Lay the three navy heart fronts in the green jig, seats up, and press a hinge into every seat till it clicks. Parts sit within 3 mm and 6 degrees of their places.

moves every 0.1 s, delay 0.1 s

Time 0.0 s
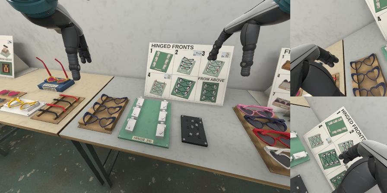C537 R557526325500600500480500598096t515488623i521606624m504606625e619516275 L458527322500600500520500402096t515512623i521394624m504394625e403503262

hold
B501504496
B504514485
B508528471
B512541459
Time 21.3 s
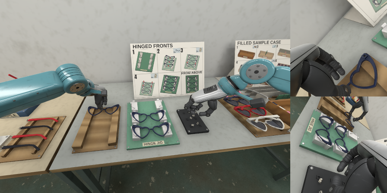C537 R552581327500600500405500531004t518533606i518561608m506544575e626537272 L450587349500600500501500400023t515472624i521434625m504434626e399539272

R500525499 L501511499t500498500i500503500m500504499
R500515500 L500507500t500496500i500505500m500506499
L499504500i500505500
R500501500 L500501500t500496500i500506500m500505500
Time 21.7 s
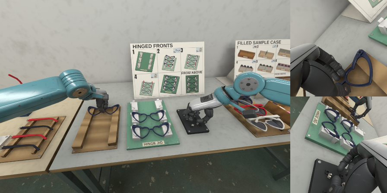C537 R552589327500600500405500531004t518533606i518561608m506544575e626540272 L451591349500600500501500400017t515470624i521438626m504438625e399541272

Lt500497500i500506500m500504500
Lt500497500i500506499m500504500
Lt500496500i500501499m500505500
Lt500495500m499500500
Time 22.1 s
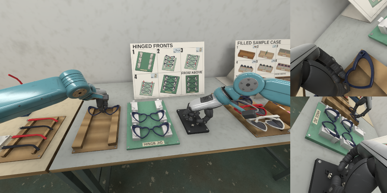C537 R552589327500600500405500531004t518533606i518561608m506544575e626540272 L451591349500600500501500400009t515468625i521443625m504443626e399542272

L500498500t500494500m500499500
L503490500t500496499i499503500m500502499
L508481501t500492497i499507498m501506498
L525479504t501488495i499510496m500508497e518485511
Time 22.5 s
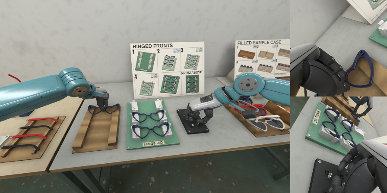C537 R552589327500600500405500531004t518533606i518561608m506544575e626540272 L452588349500600500501500400009t515466625i521443626m504442626e400541272

L542482507i500508497
L552490509t500487496
L555496509
L556500509
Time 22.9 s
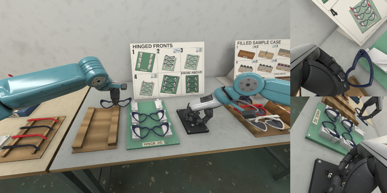C537 R552589327500600500405500531004t518533606i518561608m506544575e626540272 L472582353500600500501500400006t516465624i521446624m504443625e416536280

L556500509e551497514
L556502508e553498511
L553504508e553501507
L540510506
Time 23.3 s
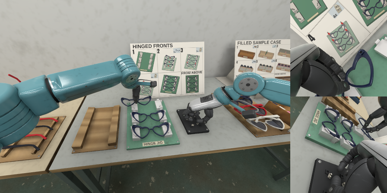C537 R552589327500600500405500531004t518533606i518561608m506544575e626540272 L496583356500600499501499400005t516465624i521446624m504443625e439536285

L525512504
L511509502
R500500500 L504503501
hold
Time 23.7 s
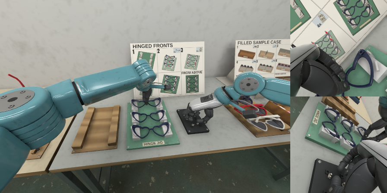C537 R552589327500600500405500531004t518533606i518561608m506544575e626540272 L502586357500600500501500400005t516465624i521446624m504443625e446538285

hold
L500503500500499500500
L500507500499497500500
L500508500
L500507500t499491497i500504499m501505498
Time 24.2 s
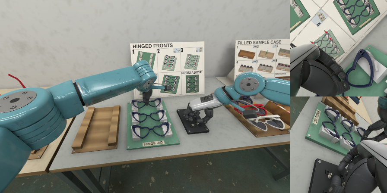C537 R552589327500600500405500531004t518533606i518561608m506544575e626540272 L503587357500600499503499400005t516465624i521446624m504443625e447539285

L499505500t500497499i500501499m500502499
L500503500t500501500i500499500m500499500
Lt500501500i500499500
Lt500502500i500498500m500498500
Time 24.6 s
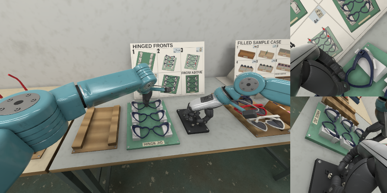C537 R552589327500600500405500531004t518533606i518561608m506544575e626540272 L502589357500600499504499400008t516467624i521444625m504442626e447540285

L500501500t500502500i500498500m500497500
Lt500506500i500493500m500493500
Lt500507500i500490501m500493500
Lt499507500i500492501
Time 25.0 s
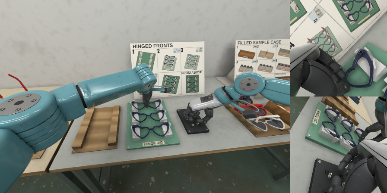C537 R552589327500600500405500531004t518533606i518561608m506544575e626540272 L502590357500600499504499400014t516469624i521441625m504439626e447540285

Lt499503500i500497501
L499498500i500498500m500498500
R498503499500499500500 L497490499t500505500i500493500m500493500
R496506498500498500500 L493480497t500510500i500487500m500488500
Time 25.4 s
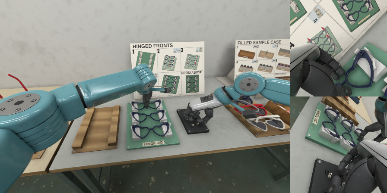C537 R552589327500600500405500531004t518533606i518561608m506544575e626540272 L502589357500600499504499400026t515475624i521434626m504434626e447540285

R497508498499498500500 L481472491t500515500i500484500m500484500
R499507499 L468469485t500517500i500483500m500483500e461481498
R499505500 L458473480e451481494
R500503500t500503500i500497500 L453480478
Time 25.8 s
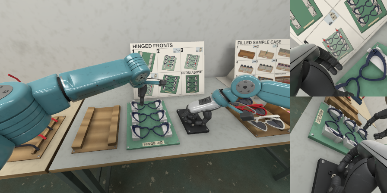C537 R551592326500600499404500529004t518533606i518561608m506544575e626540272 L495579354500600500504500400058t515489625i521416626m504416626e437534285

R500502500t500505500i500495500 L451488477
R500502500 L449492476
Ri500495500 L449493475e450496478
Rt500496500i501495500 L449493476
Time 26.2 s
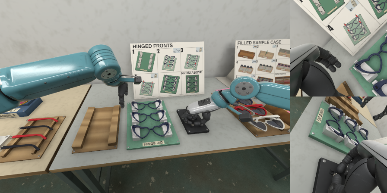C537 R551593326500600500404500529000t518537606i519557608m506543574e626541272 L472572343500600500504500400070t515496624i521410626m504410626e409531276

Rt500496500i501495500 L450493476
Rt500500499i500499499m500500499 L452494477
Rt500505498i500498498m500500497 L461495482
Rt501507497i501496497 L472496487
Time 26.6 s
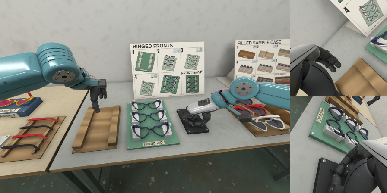C537 R551593326500600499404500529000t518535606i519553608m506543574e626541273 L451569333500600500504500400070t515496624i521410626m504410626e392531265

Rm500500497 L486498493
R500499500m500500497
R499493500501503500500m500500497
R498486500501507500500m500500497
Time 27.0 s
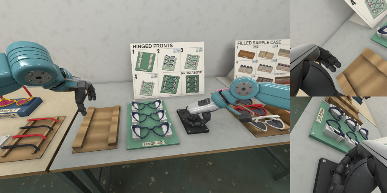C537 R551593326500600499404500529000t518536606i520553608m506544570e625541273 L446569330500600499503499400070t515496624i521410626m504410626e389531262

R495483499500513500500m500500497 L499500500
R492484499500517500500
R488486499500519500500m500500497
R485489499500520500500
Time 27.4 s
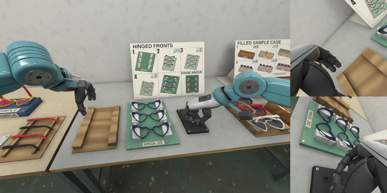C537 R548586326500600500412500548000t518536606i520553608m506544566e626539272 L446569331500600499504499400070t515496624i521410626m504410626e389531262

R483492498500520500500
R482494498500520501500m500501498e493492511
R482496498500520501500 Le501496500
R482498498500520500500
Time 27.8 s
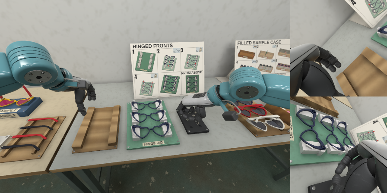C537 R541583325500600500430500571000t518536606i520553608m506544564e623536277 L446569331500600499504499400070t515496624i521410626m504410626e389531262

R482500498500520500500
R481501498500520500500
R481501498500519500500
R481501498500519500500
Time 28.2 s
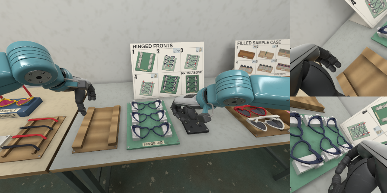C537 R534583325500600500450500587000t518536606i520553608m506545563e617534283 L446569331500600499504499400070t515496624i521410626m504410626e389530262

R482502498500520500500
R482504498500520500500
R484507498500520500500
R487509498500518500500e471497519
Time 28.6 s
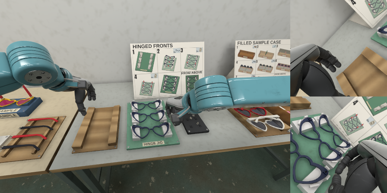C537 R525584324500600500480500598000t518536606i520553608m506545563e602533296 L446569331500600499504499400070t515496624i521410626m504410626e389530262

R492506499500512500500
hold
hold
hold
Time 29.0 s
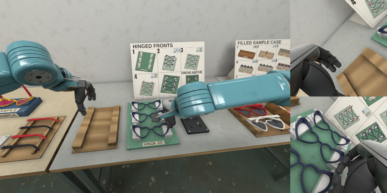C537 R523586323500600500494500600000t518536606i520553608m506545563e597532299 L446568331500600499504499400070t515496624i521410626m504410626e389530262

R501502503501499495500
R502503506502499490500
R501503505502499492500
R501502501
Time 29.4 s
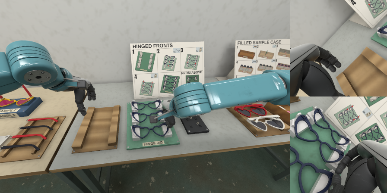C537 R523587325509600502493499600000t518536606i520553608m506545563e594531301 L446568331500600499504499400070t515496624i521410626m504410626e389530262

R501503500
R500503500
R499503500
R500502499t500504498i500496497
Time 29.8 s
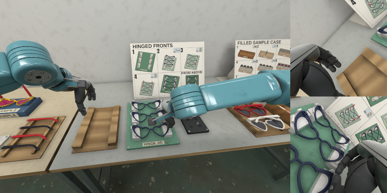C537 R524588325510599502493498600000t518536606i520554608m506545563e594532301 L446568331500600499504499400070t515496624i521410626m504410626e389530262

Rt500501499i500498499
R500501500t500499500i500501500
R500500500t500498500
R500499500t500497500i500502500
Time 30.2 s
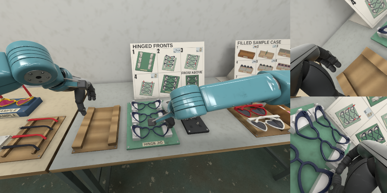C537 R524588325510599502493498600000t518535605i519554608m506545563e594532301 L446568331500600499504499400070t515496624i521410626m504410626e389530262

R500496501t500497500i500503500
R500494502500500501500t500498501i499506500m500499505
R501495505499500505500t500500501m500500506
R502498507498500509500m500500506
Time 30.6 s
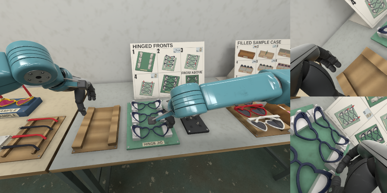C537 R524587325509600502493498600004t518532606i519558608m506544564e594531301 L446568331500600499504499400070t515496624i521410626m504410626e389530262

R502500506498500508500m500500506
Rm500499505
hold
Rm500500502
